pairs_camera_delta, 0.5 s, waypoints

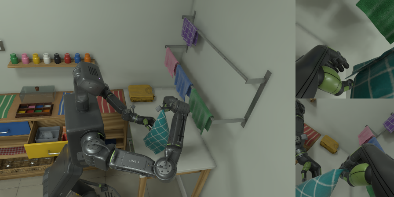R 98 64 1234, -15 54 83, -14 -84 52, 0, tips 12 43 124, 21 50 125, 3 49 127, -12 47 121, -27 49 110. L 49 202 1415, 54 68 -51, -82 28 -50, 26, tips 15 -26 125, 21 -67 125, 4 -67 125, -12 -68 122, -28 -70 109. Base. Camera 1383, 10 -79 -60

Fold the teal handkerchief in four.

R: position x=+0 y=+0 z=+0 thumb thumb_x=+6 thumb_y=+21 thumb_z=-9 index index_x=-1 index_y=-13 index_z=-6 middle middle_x=+2 middle_y=-8 middle_z=-4 ring ring_x=+0 ring_y=+0 ring_z=+0 | L: position x=+12 y=+13 z=-9 rotation rx=-0.2 ry=+1.3 rz=+1.1 grip=-5 thumb thumb_x=+0 thumb_y=-4 thumb_z=-1 index index_x=+0 index_y=+2 index_z=+0 middle middle_x=+0 middle_y=+2 middle_z=+0 ring ring_x=+0 ring_y=+2 ring_z=+0 little little_x=+0 little_y=+1 little_z=+0
